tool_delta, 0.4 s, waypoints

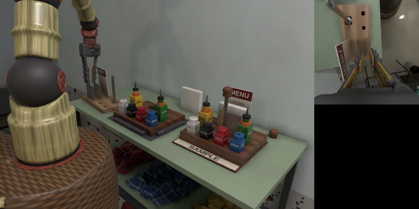R -338 337 1185, -6 100 -6, -78 -9 -62, 20. Base. Camera 460, 0 37 93, 100 -1 0

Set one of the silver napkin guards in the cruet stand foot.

R498503526504499501500
